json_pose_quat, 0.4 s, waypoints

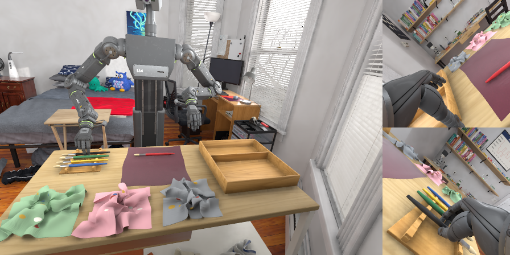R 412 -305 25, 31 0 -95, 95 0 31, 8, tips 13 28 105, 20 48 106, 6 49 106, -8 34 52, -18 33 47. L 359 196 128, 26 0 -97, -97 0 -26, 81, tips 13 10 103, 18 -89 104, 3 -90 105, -11 -90 102, -24 -88 86. Base. Camera 1273 -71 499, -89 26 -37, 25 96 8
{"right": {"position": [0.412, -0.305, 0.025], "rotation": [0.110, 0.698, 0.699, 0.109], "gripper": 0.008, "thumb": [0.013, 0.028, 0.105], "index": [0.020, 0.048, 0.106], "middle": [0.006, 0.049, 0.106], "ring": [-0.008, 0.034, 0.052], "little": [-0.018, 0.033, 0.047]}, "left": {"position": [0.359, 0.196, 0.128], "rotation": [0.093, -0.701, 0.701, -0.091], "gripper": 0.081, "thumb": [0.013, 0.010, 0.103], "index": [0.018, -0.089, 0.104], "middle": [0.003, -0.090, 0.105], "ring": [-0.011, -0.090, 0.102], "little": [-0.024, -0.088, 0.086]}, "base": [0.000, 0.000, 0.000]}

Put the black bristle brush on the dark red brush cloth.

{"right": {"position": [0.412, -0.304, 0.037], "gripper": 0.000, "thumb": [0.014, 0.035, 0.103], "index": [0.020, 0.045, 0.105], "middle": [0.005, 0.046, 0.105], "ring": [-0.009, 0.034, 0.052], "little": [-0.018, 0.034, 0.046]}, "left": {"rotation": [0.092, -0.701, 0.701, -0.091]}}
